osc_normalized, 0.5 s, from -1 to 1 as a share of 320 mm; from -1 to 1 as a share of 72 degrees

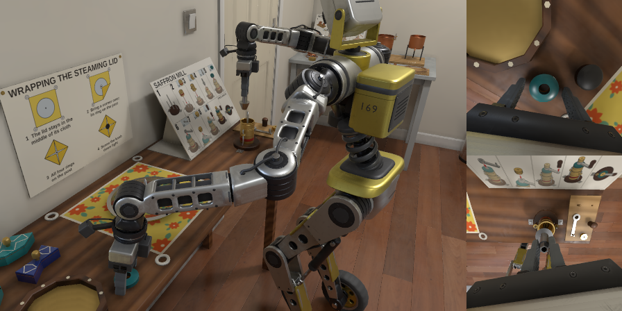R 403 28 215, 1 0 -100, 47 -88 0, 18. L 175 731 19, 14 10 -98, 60 -80 0, 72. Base. Camera -379 1035 645, 56 -68 -48, -77 -64 1

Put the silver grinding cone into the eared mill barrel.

[-0.026, -0.023, -0.004, 0.000, 0.000, -0.007, 1.00, 0.000, 0.000, 0.000, 0.000, 0.000, 0.000, -0.30, 0.000, 0.000, 0.000]
